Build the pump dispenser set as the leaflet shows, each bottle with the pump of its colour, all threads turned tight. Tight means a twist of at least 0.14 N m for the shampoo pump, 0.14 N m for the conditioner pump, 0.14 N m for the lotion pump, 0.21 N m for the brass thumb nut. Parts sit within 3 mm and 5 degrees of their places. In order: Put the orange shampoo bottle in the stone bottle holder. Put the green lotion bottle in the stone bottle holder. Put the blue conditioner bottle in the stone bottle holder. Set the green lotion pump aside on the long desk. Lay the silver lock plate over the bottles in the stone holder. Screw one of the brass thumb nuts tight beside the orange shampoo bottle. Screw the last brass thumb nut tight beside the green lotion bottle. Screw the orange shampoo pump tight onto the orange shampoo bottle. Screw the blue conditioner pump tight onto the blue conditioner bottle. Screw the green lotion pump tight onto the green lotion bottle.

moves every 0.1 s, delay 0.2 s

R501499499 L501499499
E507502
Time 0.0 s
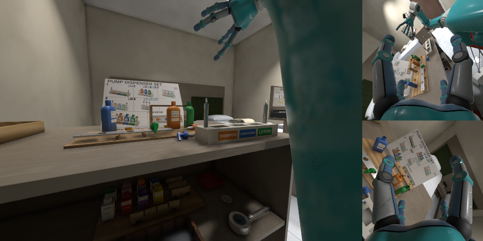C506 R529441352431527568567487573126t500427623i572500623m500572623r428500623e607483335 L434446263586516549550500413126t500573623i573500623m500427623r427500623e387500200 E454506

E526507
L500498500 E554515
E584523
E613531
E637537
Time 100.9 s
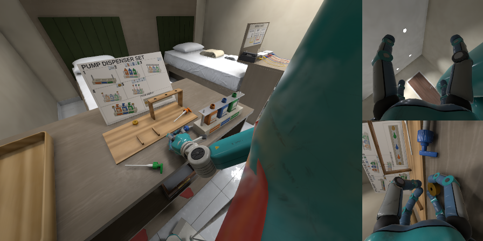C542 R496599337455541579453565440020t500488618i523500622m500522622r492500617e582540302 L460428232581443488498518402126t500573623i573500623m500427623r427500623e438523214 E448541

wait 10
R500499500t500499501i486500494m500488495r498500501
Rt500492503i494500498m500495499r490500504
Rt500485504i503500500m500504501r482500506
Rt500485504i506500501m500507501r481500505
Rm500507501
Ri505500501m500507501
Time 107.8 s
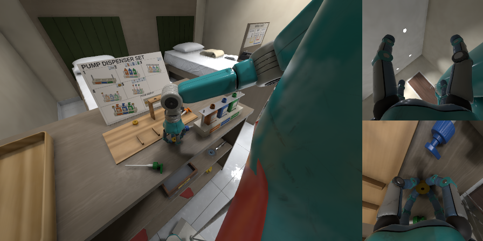C542 R498601334500600500542500409021t500483622i517500621m500517622r483500621e566523334 L460428232581443488498518402126t500573623i573500623m500427623r427500623e438523214 E448541

R506444503500496500500
R508442504500495500500
R512442506500493500500
R518447508500489500500
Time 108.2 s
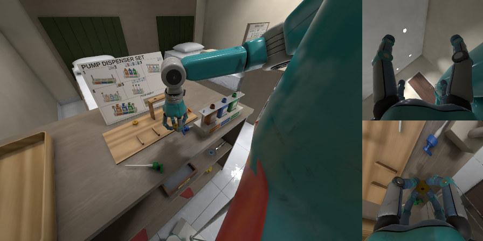C542 R500580336500600500546500411021t500483622i517500621m500517622r483500621e570514340 L460428232581443488498518402126t500573623i573500623m500427623r427500623e438523214 E448541

R531461514499478499500e530464510
R543476521499468499500
R547490524500465500500
R544498522500466500500
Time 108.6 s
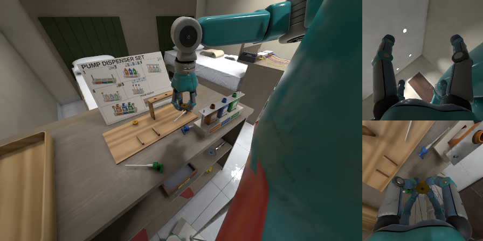C542 R510560341500600500566500425021t500483622i517500621m500517622r483500621e580499346 L460428232581443488498518402126t500573623i573500623m500427623r427500623e438523214 E448541

R532505515499475499500
R520508510500484500500
R510507505500492500500
R505503502
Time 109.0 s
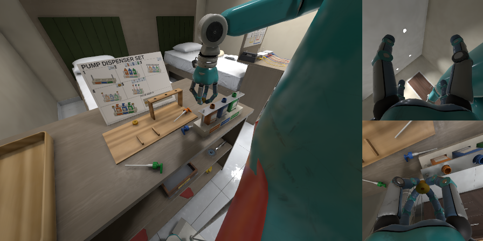C542 R526561349500600500591500459021t500483622i517500621m500517622r483500621e594484345 L460428232581443488498518402126t500573623i573500623m500427623r427500623e438523214 E448541

R501500500500499500500
hold
hold
hold
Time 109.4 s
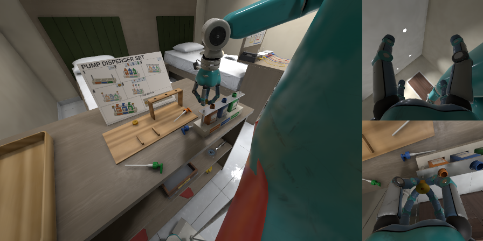C542 R528563350500600500593500464021t500483622i517500621m500517622r483500621e596483345 L460428232581443488498518402126t500573623i573500623m500427623r427500623e438523214 E448541

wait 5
R502505499
R502512498
R502513498
R502510499
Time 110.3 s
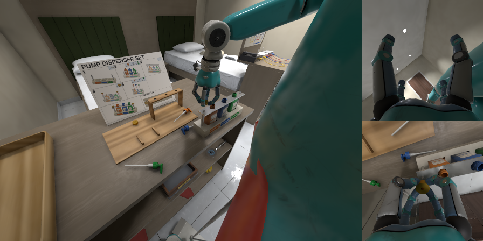C542 R528564350500600500593500464021t500483622i517500621m500517622r483500621e596484345 L460428232581443488498518402126t500573623i573500623m500427623r427500623e438523214 E448541

R502506499
R501504498
hold
hold
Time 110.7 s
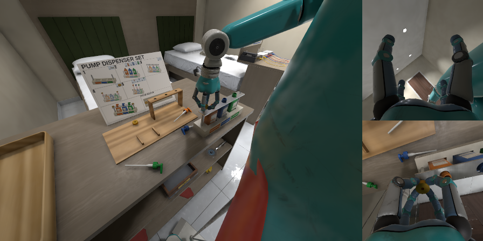C542 R529569349500600500593500464021t500483622i517500621m500517622r483500621e595487344 L460428232581443488498518402126t500573623i573500623m500427623r427500623e438523214 E448541

R501499500
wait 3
Rt500520488i473499484r527499483
R500500500
R500501500
R500502499
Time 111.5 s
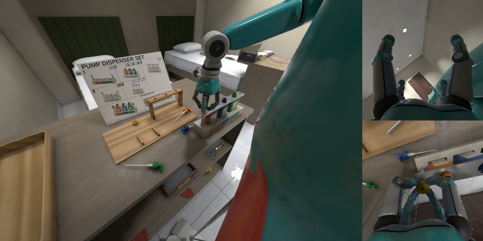C542 R529569349500600500593500464021t500483622i517500621m500517622r483500621e595487344 L460428232581443488498518402126t500573623i573500623m500427623r427500623e438523214 E448541

R500502499
R501502499
R501502499
R501503499
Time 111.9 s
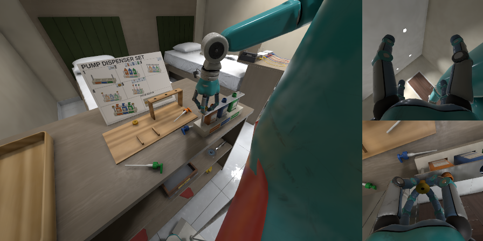C542 R528571349500600500593500464021t500483622i517500622m500517622r483500621e595488344 L460428232581443488498518402126t500573623i573500623m500427623r427500623e438523214 E448541

R501503499
R501502499
hold
R501498499
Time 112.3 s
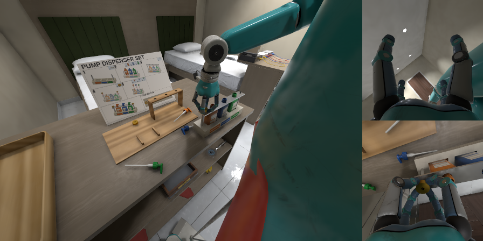C542 R529572349500600500593500464021t500483622i517500622m500517622r483500621e595489344 L460428232581443488498518402126t500573623i573500623m500427623r427500623e438523214 E448541

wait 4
Ri473499483r527499484
R501498499500513500500i473499483r527499484
R501499499500536500500i473499483r527499483
R501499499500553500500i473499483r527499483
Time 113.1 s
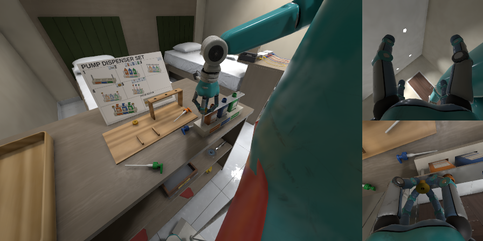C542 R529572349500600500593500462021t500483622i517500622m500517622r483500622e595489343 L460428232581443488498518402126t500573623i573500623m500427623r427500623e438523214 E448541

R501499499500559500500i473499483r527499483
R501499499500559500500i473499483r527499483
R501499499501560500500i473499483r527499483e504515492
R501499498501560500500i473499483r527499483
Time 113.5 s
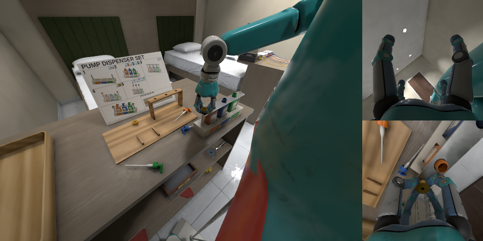C542 R528572350500600500541500409021t500483622i517500622m500517622r483500622e596492342 L460428232581443488498518402126t500573623i573500623m500427623r427500623e438523214 E448541

R501499498501559500500i473499483r527499483
R501499498500559500500i473499483r527499483
R501499498500559500500i473499483r527499483e503519488
R501499498501559500500i473499483r527499482
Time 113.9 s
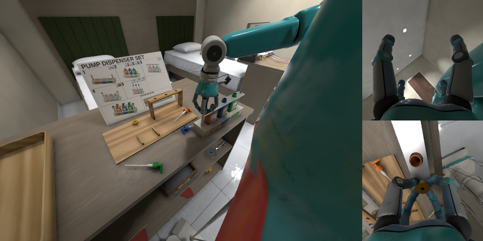C542 R528572350500600500456500410021t500483622i517500622m500517622r483500622e597498339 L460428232581443488498518402126t500573623i573500623m500427623r427500623e438523214 E448541

R501499498501559500500i473499483r527499482
R501499498500560500500i473498483r527498482
R501499498500559501500i473498483r528498482
R501499498501560500500i473498483r528498482e498525483
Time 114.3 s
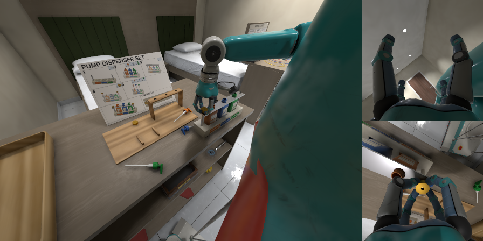C542 R529572350501600500403501476021t500483622i517500622m500517622r483500622e598506334 L460428232581443488498518402126t500573623i573500623m500427623r427500623e438523214 E448541

R501499497501560500500i473498483r528498482
R501499497501559500500i473498483r528498482
R501499497500559500500i473498483r528498482
R501499497500559500500i473498483r528498482
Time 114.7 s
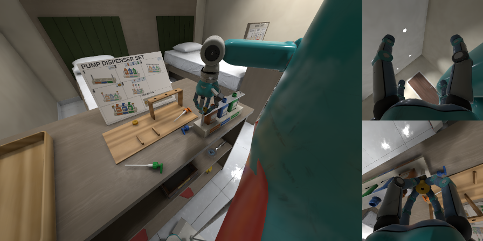C542 R529572350500600500420500560021t500483622i517500622m500517622r483500622e597516327 L460428232581443488498518402126t500573623i573500623m500427623r427500623e438523214 E448541

R501499497500559500500i473498483r528498482
R501499497501559500500i473498483m500471481r528498482e490518483
R501499497501559500500i473498483r527498482e495509491
R501499497501559500500i473498483r527498482e498504496
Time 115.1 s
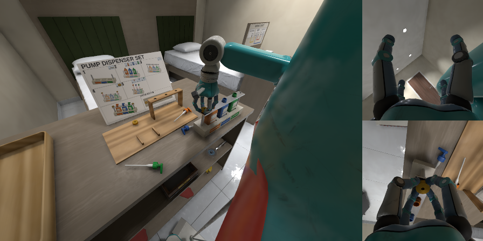C542 R529572350500600500494500600021t500483622i517500622m500518622r483500622e594525319 L460428232581443488498518402126t500573623i573500623m500427623r427500623e438523214 E448541

R501499497500559500500i473498483r527498482e498503497
R501499497500559500500i473499482r527499482e500500499
R501499497500559500500i472499482r527499482e497504496
R501499497500546500500t500510495i485499493m500484492r515499493
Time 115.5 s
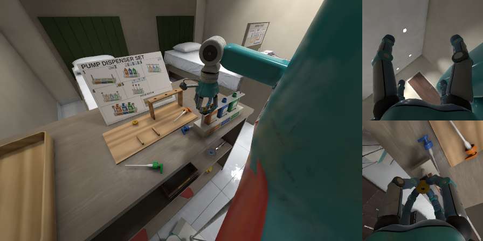C542 R529572350500600500573500568021t500483622i517500622m500517622r483500622e592528316 L460428232581443488498518402126t500573623i573500623m500427623r427500623e438523213 E448541

R501499497500523500500t500501500i499500500m500500501r500500501
R501499497500504499500t500499500i501500500m500501500r499500500
R501500497500497499500t500498500i502500500m500502500r497500500
R501500498500483500500t500497499i502500499m500503499r496500499
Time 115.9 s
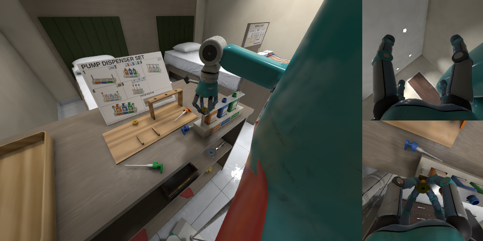C542 R529572350500600500597500522024t500482623i520500623m500519623r483500623e590531314 L460428232581443488498518402126t500573623i573500623m500427623r427500623e438523214 E448541

R500499499499461500500
R500498500499445500500e514476523
R500498501499440500500
R500499501499440500500
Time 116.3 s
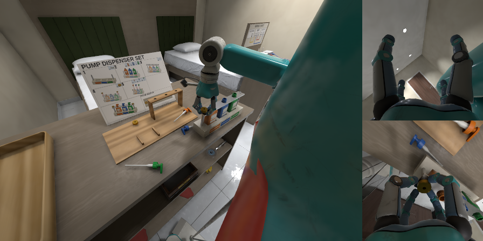C542 R528572349501600500582500557029t500479622i523500622m500522622r479500622e592528317 L460428232581443488498518402126t500573623i573500623m500427623r427500623e438523214 E448541

R500499500499440501500m500501500
R500498500499441501500r499500500
R500498500499441500500t500499501r499500501
R500498500499440500500i501500501r499500501
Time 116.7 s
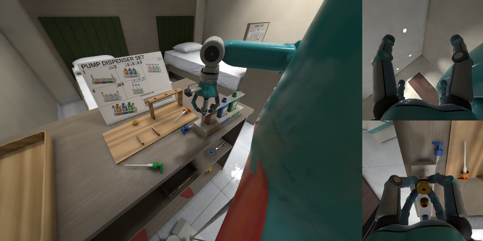C542 R529572349500600500507500600031t500478622i523500622m500523622r479500622e597517326 L460428232581443488498518402126t500573623i573500623m500427623r427500623e438523214 E448541

R501498500499440500500t500498501m500501501r498500501
R501498500499440500500i501500501
R500499500499440500500t500498500i501500500
R500499500500440500500i501500500m500501500
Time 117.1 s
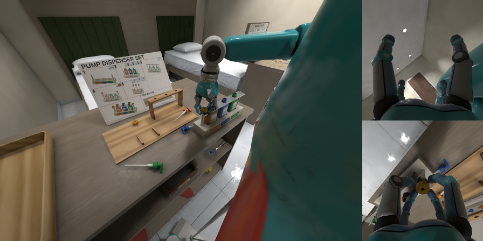C542 R529572349501600500427501569033t500477623i524500623m500523623r477500623e598507333 L460428232581443488498518402126t500573623i573500623m500427623r427500623e438523214 E448541

R500499500500441500500t500499500r499500500
R500498500499441500500
R501498500499440500500
R501499500499440499500
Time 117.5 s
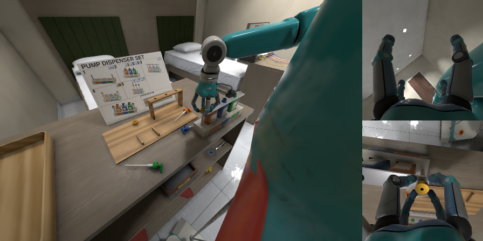C542 R528572349500600500401500487036t500475623i524500623m500524623r476500623e597499338 L460428232581443488498518402126t500573623i573500623m500427623r427500623e438523214 E448541

R500499500499440499500
R500498500499440500500
R501498500500440500500
R501499499500440500500
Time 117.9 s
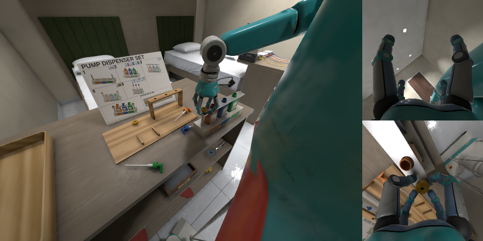C542 R529572349501600499447500415036t500475623i525500623m500525623r476500623e596493342 L460428232581443488498518402126t500573623i573500623m500427623r427500623e438523214 E448541

R500499500499440500500
R500499500499441500500
R501498500500440500500
R500498499500440500500t500508500i492500500m500492500r507500500
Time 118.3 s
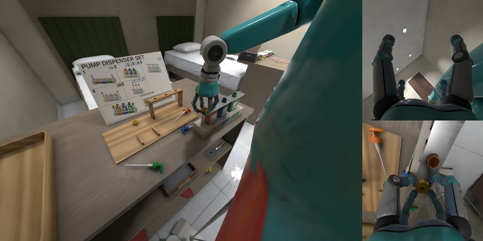C542 R528572349500600499532499405036t500475623i525500623m500525623r476500623e594488344 L460428232581443488498518402126t500573623i573500623m500427623r427500623e438523214 E448541

R500499499499440499500t500503500i497500499m500497499r502500500
R500499500499453499500t500509497i486500495m500486495r513500495
R501499500500477500500t500505500i499500500m500495500r504500500
Rt500499501i502500501m500502501r500500501
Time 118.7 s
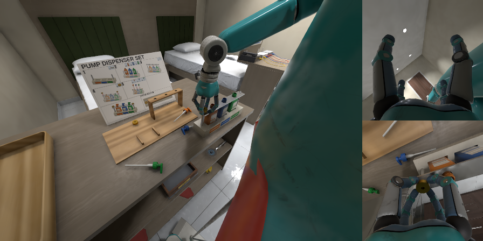C542 R528572349501600500593499464027t500480623i521500623m500520622r479500623e592484346 L460428232581443488498518402126t500573623i573500623m500427623r427500623e438523214 E448541

Rt500506497i490500496m500491496r509500497
Rt500514492i478500488m500479488r520500489
R500499500t500515492
Rt500513493i481500490
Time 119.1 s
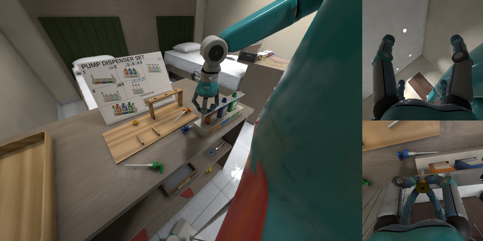C542 R529572349500600500597500475023t500481623i519500622m500518622r482500622e592483347 L460428232581443488498518402126t500573623i573500623m500427623r427500623e438523214 E448541

R500498500500513500500
R500498500500537500500
R500498500501554501500
R500498500501559501500
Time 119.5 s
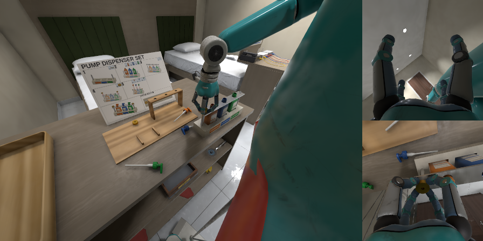C542 R529572349501600499592499461022t500482622i518500622m500517622r483500622e592484346 L460428232581443488498518402126t500573623i573500623m500427623r427500623e438523214 E448541

R501498500501559500500e505512494
R501498500501559500500
R501498499501560500500
R501498499501560500500
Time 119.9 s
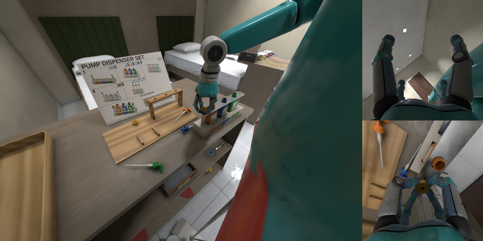C542 R528573349500600500530500405022t500482622i518500622m500517622r483500622e594487345 L460428232581443488498518402126t500573623i573500623m500427623r427500623e438523214 E448541

R501498499501560501500i482500491
R501498499501560501500
R501498499500560500500
R501498499500560500500t500515491i479500488m500479487r521500487
